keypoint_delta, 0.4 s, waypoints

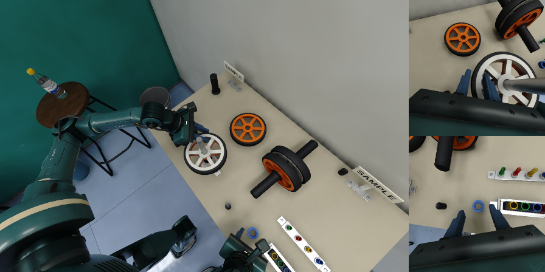R 29 678 -30, 28 87 40, 81 0 -58, 54. L -99 611 299, 60 80 1, 1 0 -100, 27. Base. Camera 748, -15 89 43, 99 16 0

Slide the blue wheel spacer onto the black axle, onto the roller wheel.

R503516504502500501502499502 L491479501499500501499500501 B500500500
